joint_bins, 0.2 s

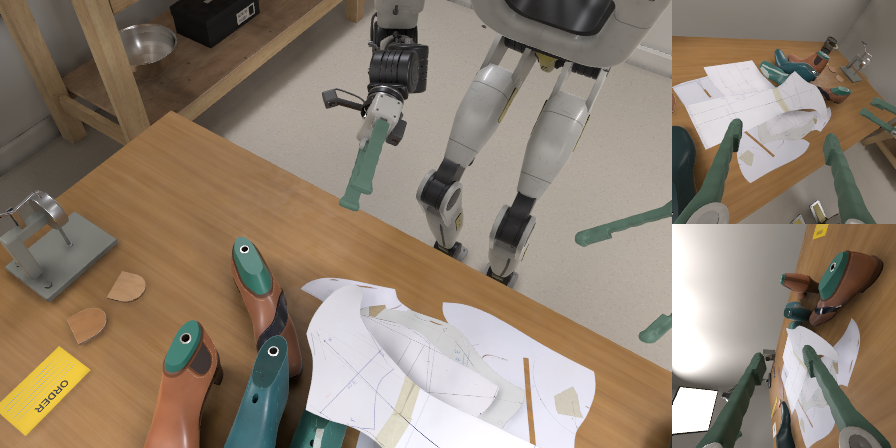R joints 27 4 -34 128 22 -44 -120, 587 -73 188, 93 30 -23, -11 -37 -92, 58. L joints 74 69 -27 124 -63 -6 -76, 594 316 271, 57 -50 -65, -54 -82 17, 124. Torso joints 393. Camera 1110 252 886, -51 -35 -79, -57 82 0

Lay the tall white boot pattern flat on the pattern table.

135 136 117 126 142 127 131 120 126 128 128 127 129 128 127 255 129
